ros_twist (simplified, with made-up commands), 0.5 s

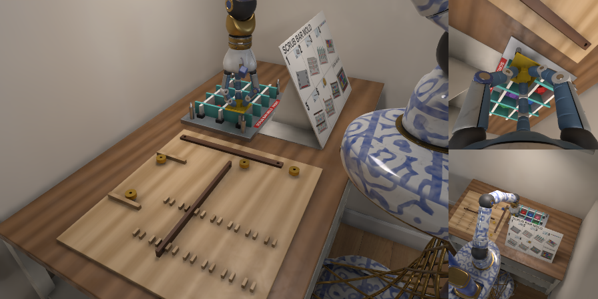R 531 -39 108, -1 3 -100, 100 3 -1, 22, tips 0 -18 146, 16 9 146, -17 10 146. Base. Camera 170 684 522, 40 -70 -59, -87 -48 -2

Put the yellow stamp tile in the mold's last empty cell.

twist: {linear: {x: 0.061, y: -0.101, z: -0.035}, angular: {x: 0.01, y: 0.01, z: -0.03}}
gripper: {position: 0.007}
thumb: {thumb_x: 0.000, thumb_y: -0.003, thumb_z: 0.001}
index: {index_x: 0.004, index_y: 0.002, index_z: 0.002}
middle: {middle_x: -0.006, middle_y: 0.004, middle_z: 0.003}
cmd_vel: {linear: {x: 0.000, y: 0.000}, angular: {z: 0.000}}
